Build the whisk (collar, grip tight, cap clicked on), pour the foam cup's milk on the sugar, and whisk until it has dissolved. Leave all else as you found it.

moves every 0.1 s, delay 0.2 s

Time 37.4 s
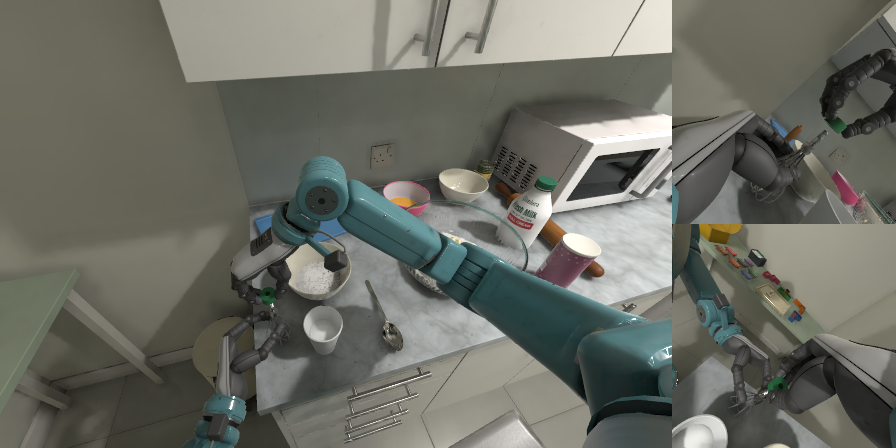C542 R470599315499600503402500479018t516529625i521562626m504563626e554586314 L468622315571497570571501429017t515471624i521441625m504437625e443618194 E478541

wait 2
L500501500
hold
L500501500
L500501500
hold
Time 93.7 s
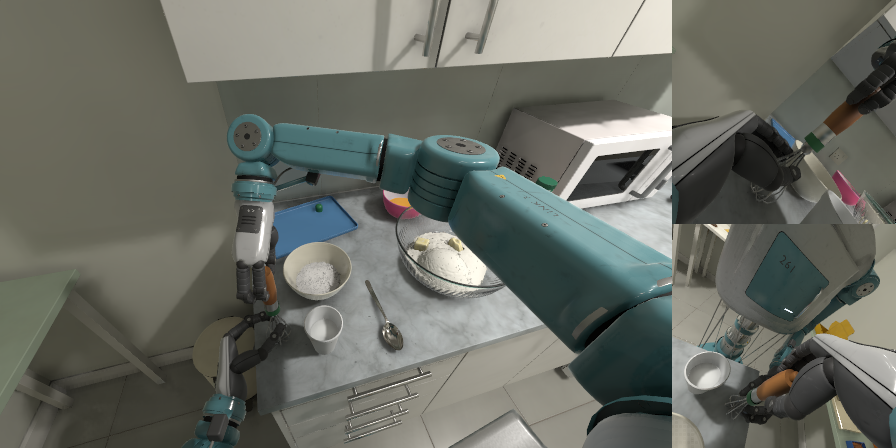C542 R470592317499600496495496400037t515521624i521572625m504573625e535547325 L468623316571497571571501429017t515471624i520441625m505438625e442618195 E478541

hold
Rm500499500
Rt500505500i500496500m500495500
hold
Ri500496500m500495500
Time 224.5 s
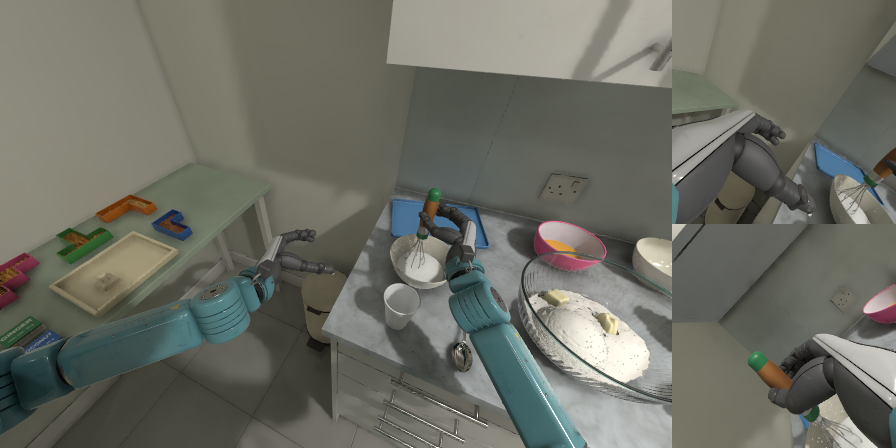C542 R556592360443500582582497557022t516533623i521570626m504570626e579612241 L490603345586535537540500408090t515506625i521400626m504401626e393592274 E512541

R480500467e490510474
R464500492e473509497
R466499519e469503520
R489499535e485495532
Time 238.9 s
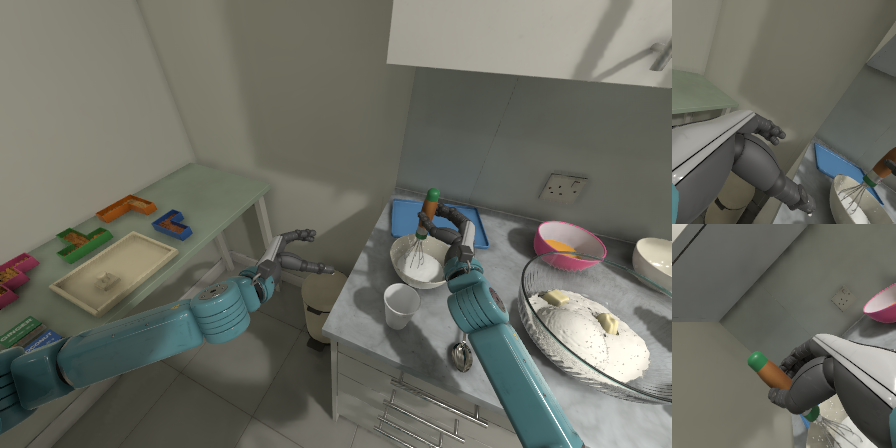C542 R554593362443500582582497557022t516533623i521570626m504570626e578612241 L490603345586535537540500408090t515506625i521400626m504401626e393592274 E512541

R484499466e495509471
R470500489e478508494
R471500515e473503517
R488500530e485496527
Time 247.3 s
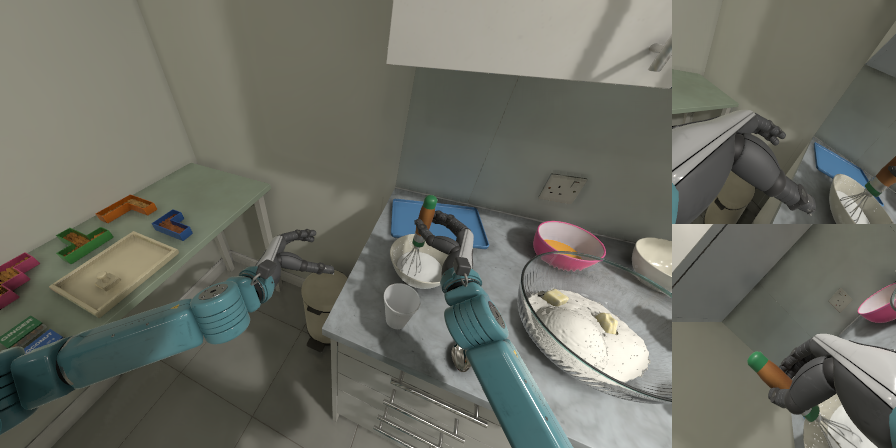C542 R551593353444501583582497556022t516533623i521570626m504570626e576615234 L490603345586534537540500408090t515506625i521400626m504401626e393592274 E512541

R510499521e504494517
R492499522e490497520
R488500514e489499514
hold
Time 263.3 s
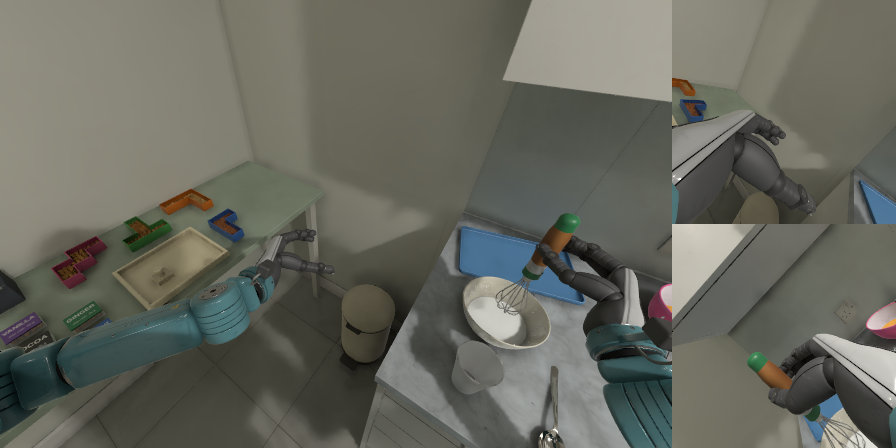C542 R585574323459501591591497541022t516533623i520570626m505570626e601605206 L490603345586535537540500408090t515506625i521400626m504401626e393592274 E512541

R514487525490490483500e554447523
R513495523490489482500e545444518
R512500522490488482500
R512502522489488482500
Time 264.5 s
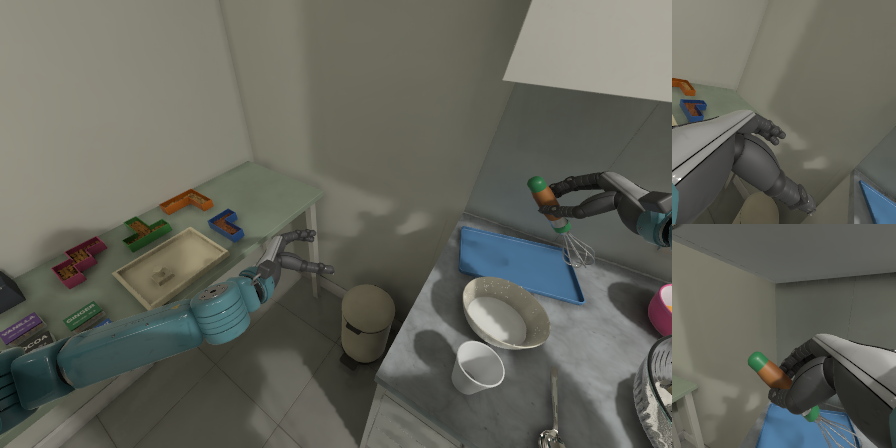C542 R598576350451571550546472584022t516533623i520570626m505570626e630561235 L490603345586535537540500408090t515506625i521400626m504401626e393592274 E512541

R505528517490488481500
R505530517490488481500
R505531516489488481500
R505532516489488482500
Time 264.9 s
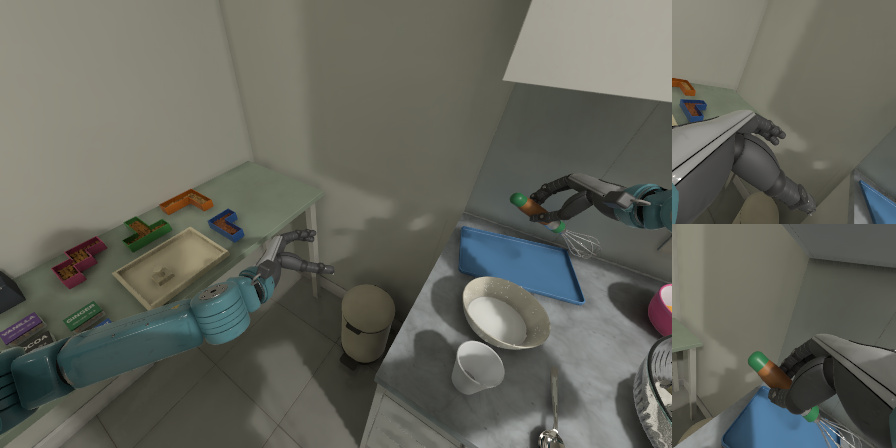C542 R601588356465589530523477595022t516533623i520570626m505570626e625561248 L490603345586535537540500408090t515506625i521400626m504401626e393592274 E512541

R505532517490488482500
R505534517490489481500
R504538516490489481500
R504544514491490483500
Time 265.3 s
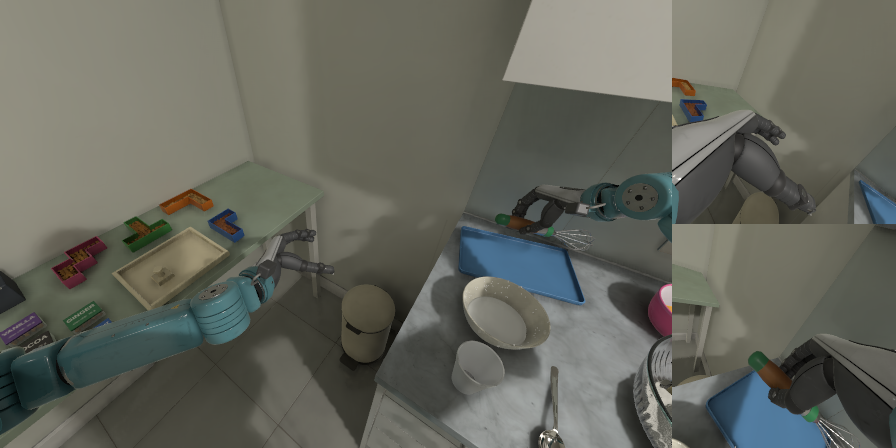C542 R604603362486598511502489599022t516533623i520570626m505570626e617561261 L490603345586535537540500408090t515506625i521400626m504401626e393592274 E512541

R503549510494493489500
R502551505497496494500
R501543502499498497500
R501532500t504526489m500490497
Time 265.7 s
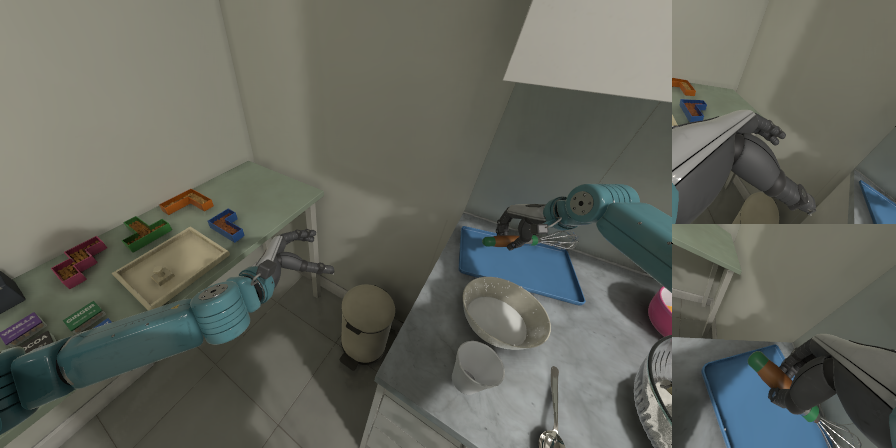C542 R606623366502600500490500599022t516533623i520570626m505570626e605566271 L490603345586535537540500408090t515506625i521400626m504401626e393592274 E512541

R500520500
R500512500
R500507500
R500505500
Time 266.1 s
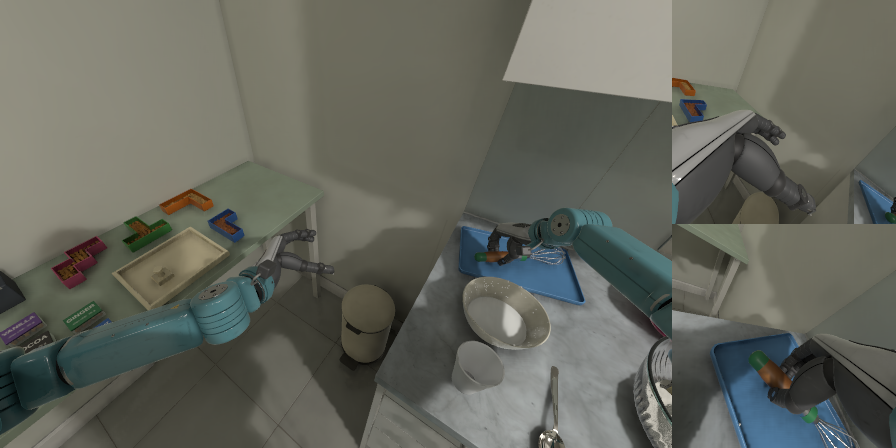C542 R606633367503600500489500599022t517533623i520570626m505570626e601570273 L490603345586535537540500408090t515506625i521400626m504401626e393592274 E512541

hold
hold
hold
R500500500
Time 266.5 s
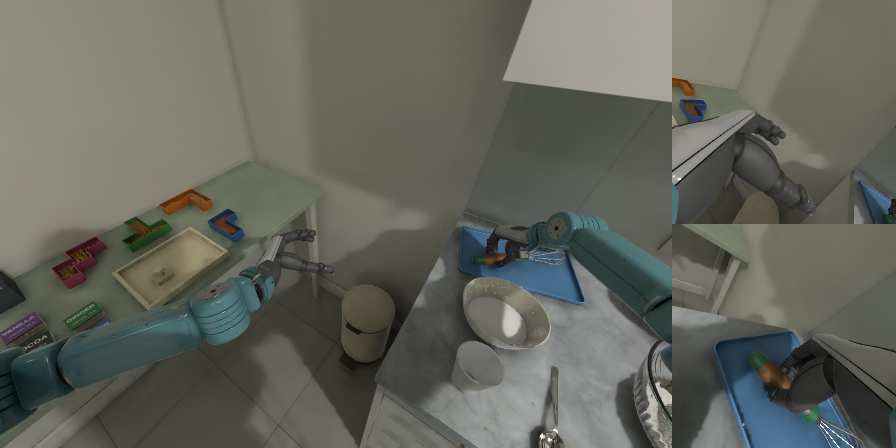C542 R606634367504600500489500599022t517533623i520570626m505570626e600571273 L490603345586535537540500408090t515506625i521400626m504401626e393592274 E512541

R500501500500500499500
R500502500
R499502500500500499500
Rt501526489i500481494
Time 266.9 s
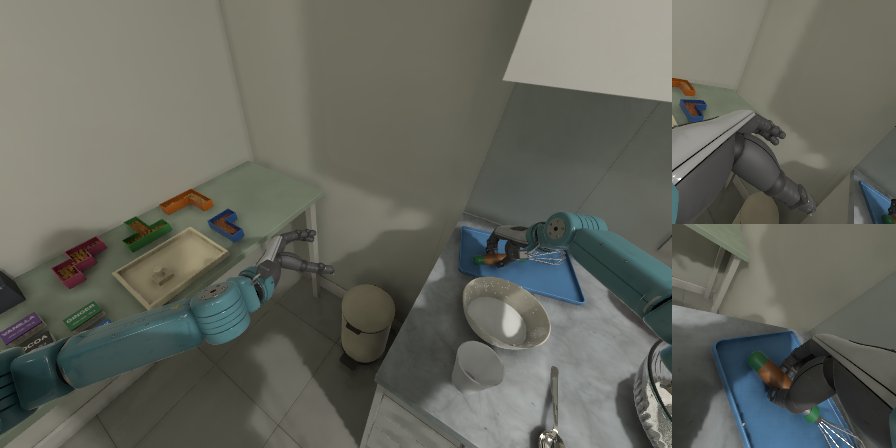C542 R606635367504600500489500599022t517533623i520570626m505570626e600571273 L490603345586535537540500408090t515506625i521400626m504401626e393592274 E512541

R500501500500500499500
hold
hold
Rt501520493i500486497m500492498
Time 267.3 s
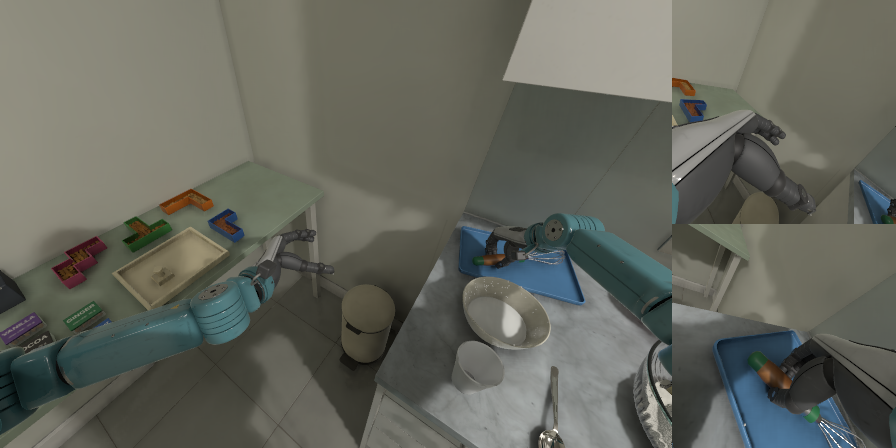C542 R606635367506600500489500599022t517533623i520570626m505570626e600571274 L490603345586535537540500408090t515506625i521400626m504401626e393592274 E512541

R500498500t500507498i500495499m500497499
R500489500t500499500i500501500m500501500
R500477500t500499500i500501500m500501500e512488497
R499465498t500499500i500502500m500502500e518483493
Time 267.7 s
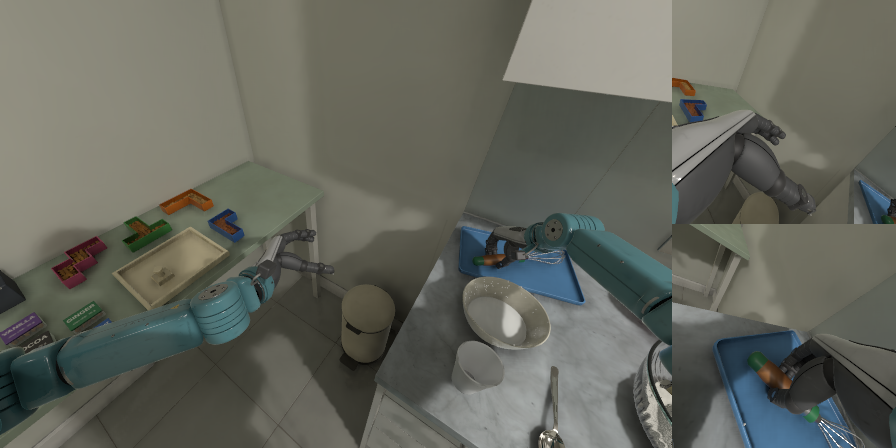C542 R606634366506600500489501599025t517531624i521571626m505570627e601570273 L490603345586535537540500408090t515506625i521400626m504401626e393592274 E512541

R498458493t500499500i500502500m500502500
R497457486t500493500i500505499m500505499
R496459480t499486500i500509499m500509499
R494462476t499486500i500506499m500507499
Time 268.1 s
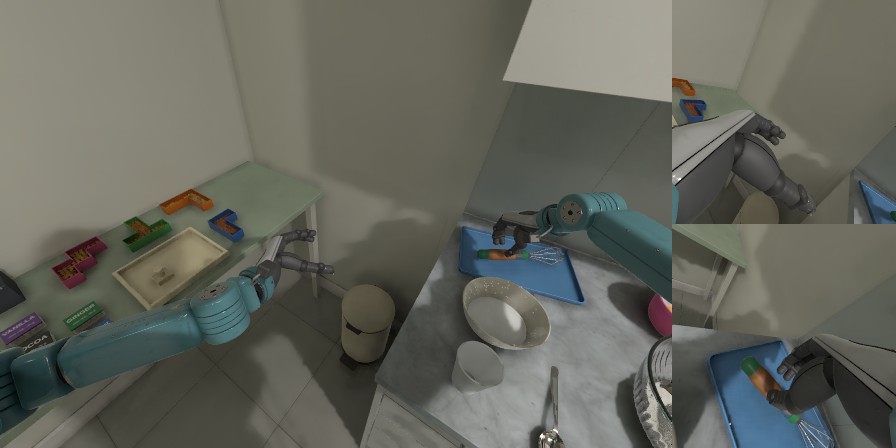C542 R605617364506600500489500599030t517529624i521574626m505573626e610563268 L490603345586534537540500408090t515506625i521400626m504401626e393592274 E512541

R493464475i500503500m499503499
R494472479
R496481486
R498490493
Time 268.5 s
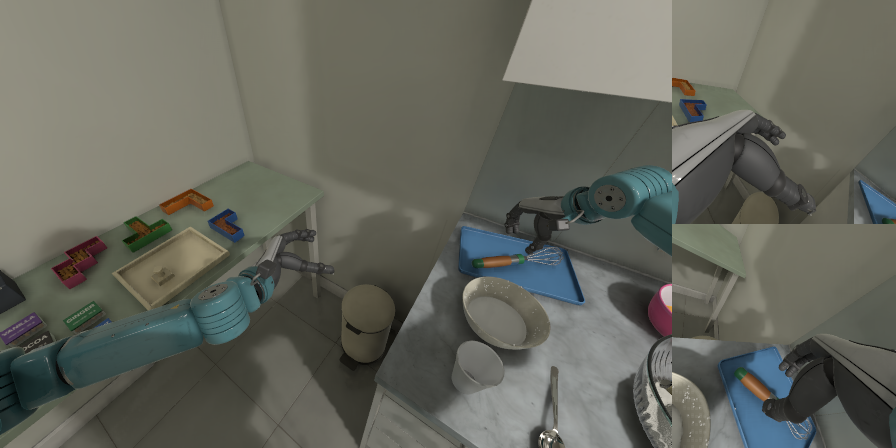C542 R603603354506600501489500599049t516515624i521580625m504579625e619559260 L490603345586534537540500408090t515506625i521400626m504401626e393592274 E512541

hold
Rt499499501
hold
hold
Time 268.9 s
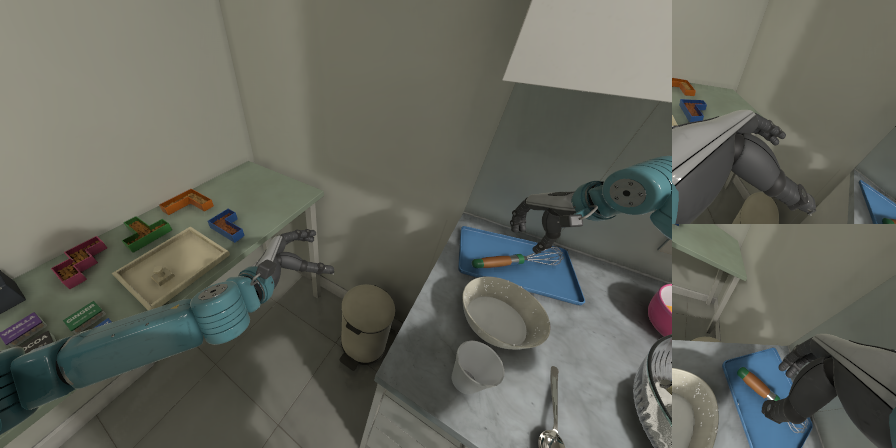C542 R602600352506600500489500599050t516515624i521580625m504579625e620558258 L490603345586535537540500408090t515506625i521400626m504401626e393592274 E512541

hold
hold
hold
hold
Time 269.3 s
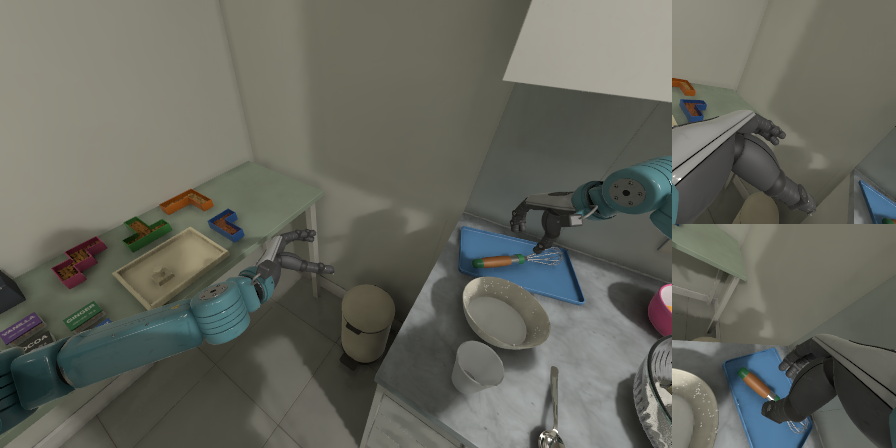C542 R602600352506600500489500599051t515514625i521580625m504579625e620558258 L490603345586535537540500408090t515506625i521400626m504401626e393592274 E512541

hold
hold
hold
hold
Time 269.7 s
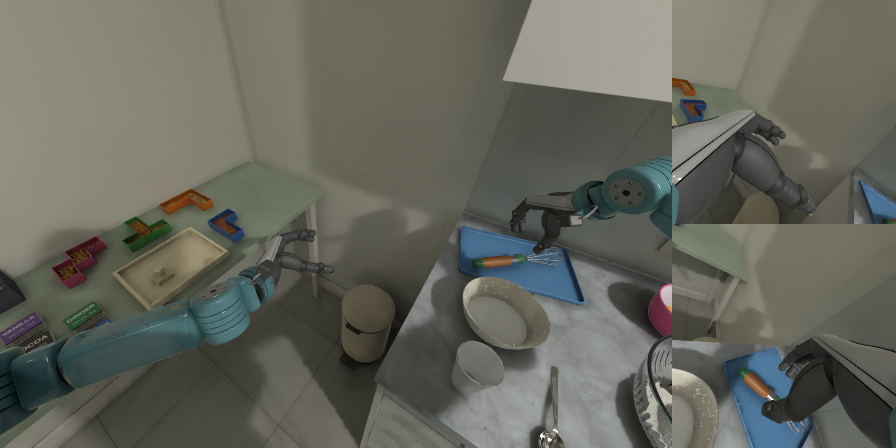C542 R602600352506600500489500599051t515514625i521580625m504579625e620558258 L490603345586535537540500408090t515506625i521400626m504401626e393592274 E512541

hold
hold
hold
hold
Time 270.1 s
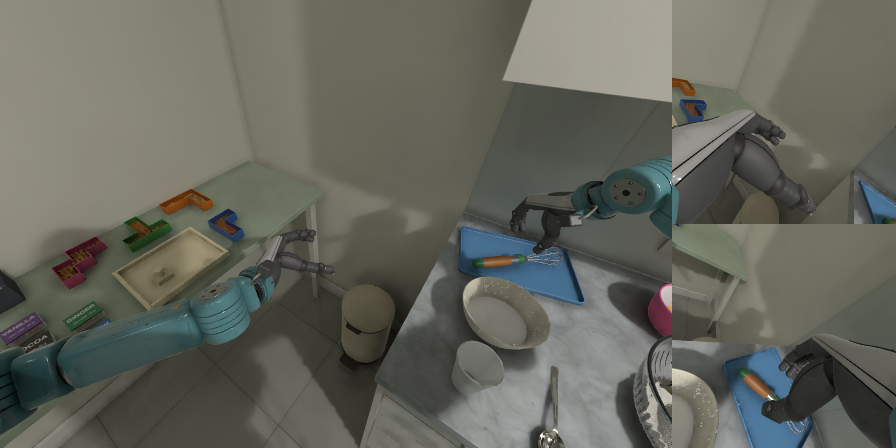C542 R602600352506600500489500599051t515514625i521580625m504579625e620558258 L490603345586535537540500408090t515506625i521400626m504401626e393592274 E512541

hold
hold
hold
hold
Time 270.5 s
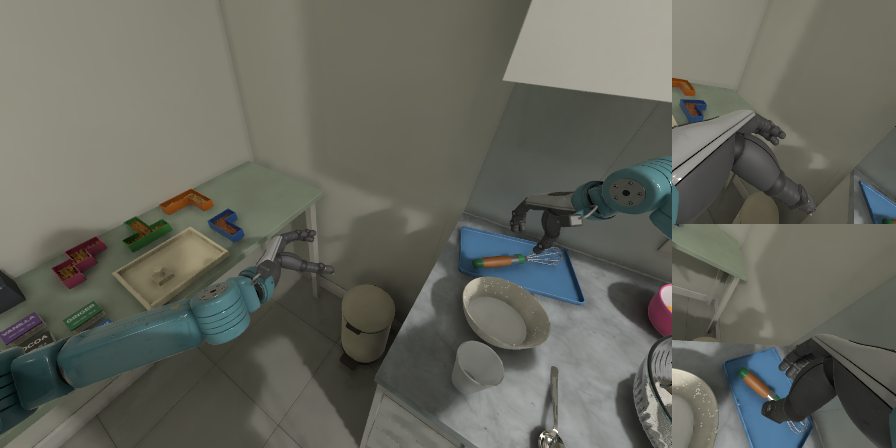C542 R602600352506600500489500599051t515514625i521580625m504579625e620558258 L490603345586535537540500408090t515506625i521400626m504401626e393592274 E512541

done
